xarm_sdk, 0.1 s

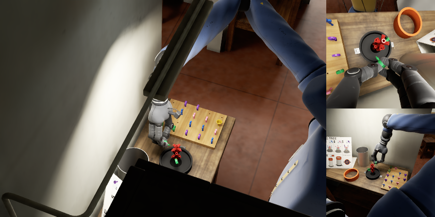R 630 30 91, -22 24 -95, 13 97 21, 0, tips 0 -4 175, 15 7 177, -15 4 175. Camera 110 1013 1655, 30 -56 -78, -87 -49 2
arm.set_servo_cartesian([630.1, 30.0, 91.4, 167.2, -14.2, 175.8])
arm.set_gripper_position(0)
arm.move_thumb(0.0, -4.3, 174.5)
arm.move_index(15.2, 7.1, 177.2)
arm.move_middle(-15.2, 4.1, 175.5)

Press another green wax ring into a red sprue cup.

arm.set_servo_cartesian([626.6, 56.5, 80.4, 168.2, -14.3, 174.0])
arm.move_thumb(0.0, 18.2, 160.8)
arm.move_index(15.2, -12.7, 167.3)
arm.move_middle(-15.2, -10.9, 167.7)
